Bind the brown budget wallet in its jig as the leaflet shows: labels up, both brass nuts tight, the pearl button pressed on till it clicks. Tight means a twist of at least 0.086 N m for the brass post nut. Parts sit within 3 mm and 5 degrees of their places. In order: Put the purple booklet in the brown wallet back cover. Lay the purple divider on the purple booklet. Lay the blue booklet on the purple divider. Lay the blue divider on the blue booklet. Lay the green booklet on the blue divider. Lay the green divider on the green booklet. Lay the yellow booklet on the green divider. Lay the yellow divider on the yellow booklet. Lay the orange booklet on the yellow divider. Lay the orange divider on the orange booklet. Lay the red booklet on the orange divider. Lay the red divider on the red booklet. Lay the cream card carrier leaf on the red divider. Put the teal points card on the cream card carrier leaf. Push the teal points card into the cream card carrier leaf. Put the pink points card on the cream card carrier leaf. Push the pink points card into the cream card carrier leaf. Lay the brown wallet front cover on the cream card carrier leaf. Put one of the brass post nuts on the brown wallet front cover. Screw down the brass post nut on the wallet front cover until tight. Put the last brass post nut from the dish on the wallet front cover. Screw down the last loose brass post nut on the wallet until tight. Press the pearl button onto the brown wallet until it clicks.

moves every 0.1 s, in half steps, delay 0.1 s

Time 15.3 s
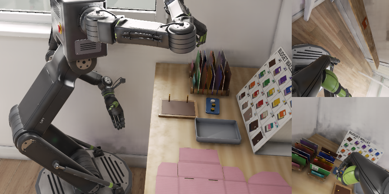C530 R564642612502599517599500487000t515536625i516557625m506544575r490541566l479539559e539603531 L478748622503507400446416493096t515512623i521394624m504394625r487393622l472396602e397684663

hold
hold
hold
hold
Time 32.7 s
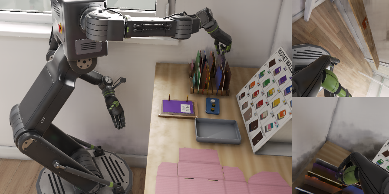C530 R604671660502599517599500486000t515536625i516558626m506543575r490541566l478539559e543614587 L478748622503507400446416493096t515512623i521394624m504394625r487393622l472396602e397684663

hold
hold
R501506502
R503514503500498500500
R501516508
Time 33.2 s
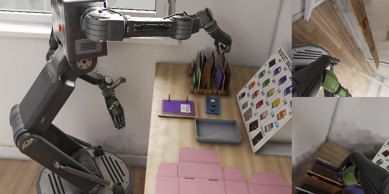C530 R604671660502599517599500486000t515536625i516558626m506543575r490541566l478539559e543614587 L478748622503507400446416493096t515512623i521394624m504394625r487393622l472396602e397684663

R500514515
R499514520
R499514520
R497512519
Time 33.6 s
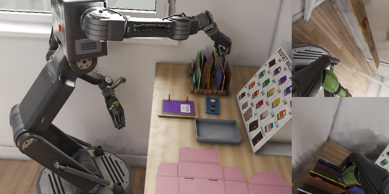C530 R605675663502599517599500487000t515536625i516558626m506543575r490541566l478539559e541616591 L478748622503507400446416492096t515512623i521394624m504394625r487393622l472396602e397684663

R498510516
R496510510
R491512506
R493512499i499502500
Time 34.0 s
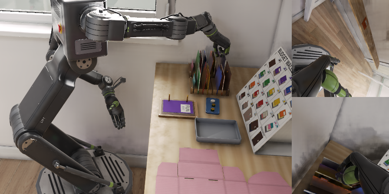C530 R604678666502599517599500487000t515536625i516556625m506543575r490541566l478539559e539618596 L478748622503507400445416493096t515512623i521394624m504394625r487393622l472396602e397684663

R493506499
R495502498
Ri499503501
Rt500499500
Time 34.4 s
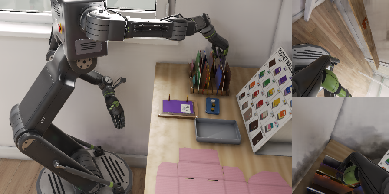C530 R603680666502599517599500487000t515537624i516557625m506543575r490541566l478539559e539619596 L478748622503507400446416493096t515512623i521394624m504394625r487393622l472396602e397684663

hold
R499498498t500504500i500495500
Ri501494500
Rt500504500i501493499
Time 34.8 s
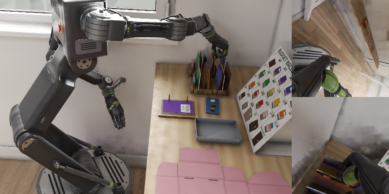C530 R603680666502599517599500487000t515538624i516558626m506543575r490541566l478539559e539619596 L478748622503507400446416493096t515512623i521394624m504394625r487393622l472396602e397684663

Rt500502499
Rt500507497i501492497m500500498r500500499l501500499
Rt501512496i502489496m500500497r500500497l501500497
Rt501512496i502489496m500500497
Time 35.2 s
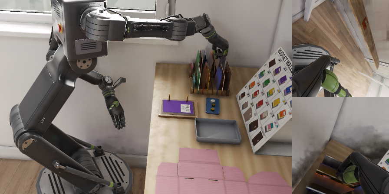C530 R603680666502599517599500487000t515540624i516553626m506543574r490541566l478539559e539619596 L478748622503507400446416493096t515512623i521394624m504394625r487393622l472396602e397684663

Rm500500497r500500497l501500497
Rm500500497r500500497l501501498
R497490499m500500497l501501498
R497480499m500500497r500500497l500500498
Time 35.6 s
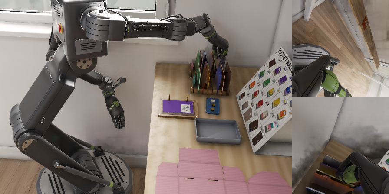C530 R603680666502599517599500487000t515541624i517553626m506543570r490541562l479539556e539619596 L478748622503507400446416493096t515512623i521394624m504394625r487393622l472396602e397684663

R499466498
R497450499m500500497r500501497l500500498
R497430499
R496416495m500500497r500501498l500501498
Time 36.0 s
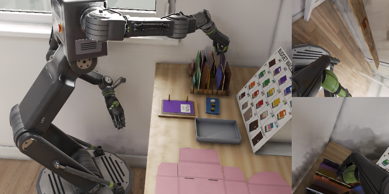C530 R603671666502599517599500487000t515541624i517553626m506544566r490541558l479540553e540613594 L478748622503507400446416493096t515512623i521394624m504394625r487393622l472396602e397684663

R491412484500504504500
R486416471500508506500t502511496m500501498r499501498l500501499
R478432455501514513500
R472450442500520517500
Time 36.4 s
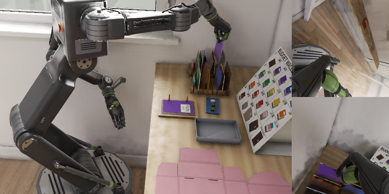C530 R602656663501599517599502484000t515541624i517553626m506544564r490542557l479541552e542606590 L478748622503507400446416493096t515512623i521394624m504394625r487393622l472396602e397684663

R469468435502526521500
R465480430503528525500
R465488428504530526500
R466490427506530526500
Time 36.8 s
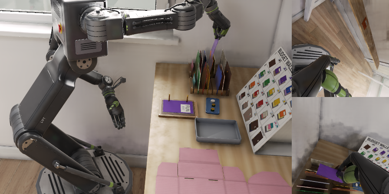C530 R595648650490597520593516467000t515542624i517553626m506545563r490542556l478541551e545601578 L478748622503507400446416493096t515512623i521394624m504394625r487393622l472396602e397684663

R466494425506530526500
R464498426508530525500
R464502426510530524500
R464504426509530522500
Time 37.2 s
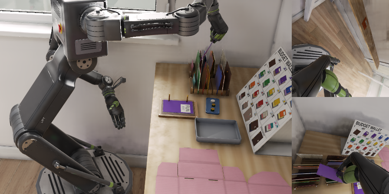C530 R587647635478593529579534449000t515542624i517553626m506545563r490542556l478541551e546602564 L478748622503507400446416493096t515512623i521394624m504394625r487393622l472396602e397684663

R463506424511530522500
R461508425513530523500
R463510424515530522500
R464510426515530520500
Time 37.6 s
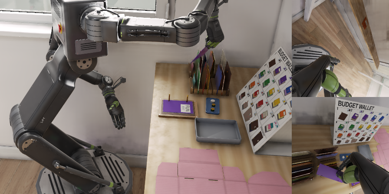C530 R579647619472586543559550437000t515542624i517553626m506545563r490542556l478541551e545605547 L478748622503507400446416492096t515512623i521394624m504394625r487393622l472396602e397684663

R462512427516530519500
R460516428518530519500
R460516428520530518500
R462516427519528516500
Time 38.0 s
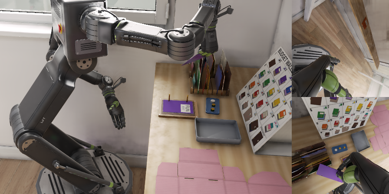C530 R571650604473576560537565434000t515542624i517553626m506545563r490542556l478541551e538609527 L478748622503507400446416492096t515512623i521394624m504394625r487393622l472396602e397684663

R462520427519528514500
R461522430520530513500
R462524431522530513500
R462524433522528511500
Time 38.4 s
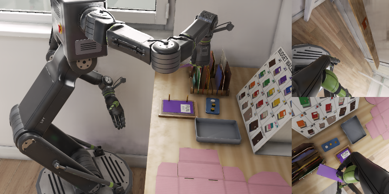C530 R563654589481563575515578439000t515542624i517553626m506545563r490542556l478541551e524612508 L478748621503507400446416492096t515512623i521394624m504394625r487393622l472396602e397684663

R462528433523528508500
R463532435523530508500
R464536437523530508500
R465540439524528506500
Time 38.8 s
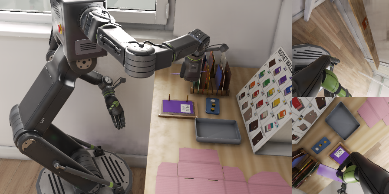C530 R555661573498546589495589454000t515542624i517553626m506545563r490542556l478541551e499606490 L478748621503507400445417492096t515512623i521394624m504394625r487393622l472396602e397684663

R466548443523528504500e420476472
R468554446522526502500e429484479
R474562452518522501500
R478570457512518502500
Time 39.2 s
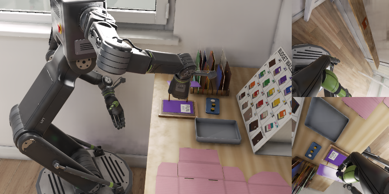C530 R549670562514531594486595471000t515542624i517553626m506545563r490542556l478541551e486602486 L478748621503507400445417492096t515512623i521394624m504394625r487393622l472396602e397684663

R484566470506510500500
R488556481502504499500t503510496m500501499r500501500l500501500
R495538493500502500500
R499520498
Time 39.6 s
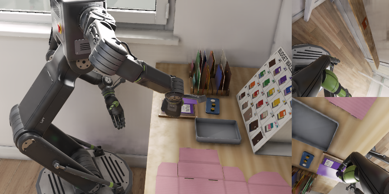C530 R545684554522525594484596478000t515542624i517553626m506545563r490542556l478541551e484602486 L478748621503507400445417492096t515512623i521394624m504394625r487393622l472396602e398684663

R501508502
hold
hold
hold
